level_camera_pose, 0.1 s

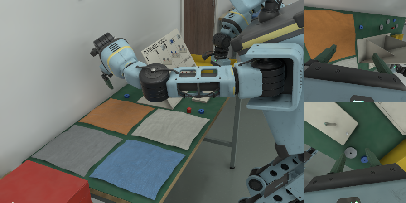R 324 685 1555, 0 100 0, -39 -1 92, 60. L -160 535 1282, 14 85 51, 64 -47 60, 110. Base. Camera 721, -2 46 89, 100 4 0
R581671639500600500461499592060 L460634571514585551564453560110 B500500500

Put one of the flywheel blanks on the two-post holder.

R583673636 L460634570
